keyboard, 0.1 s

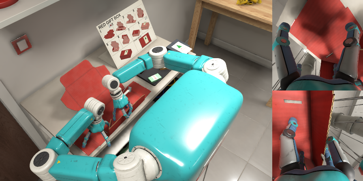R -67 985 663, 33 91 -26, 9 -30 -95, 71, tips 0 -72 123, 7 0 122, 0 12 124, -74 0 123. L -213 987 540, -9 99 -11, -77 0 64, 126, tips 0 85 116, 84 0 116, 0 -84 116, -85 0 116. Base. Camera 1901, -1 76 64, 100 2 0

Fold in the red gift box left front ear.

R> x1 L> d6 f1 s1 e1
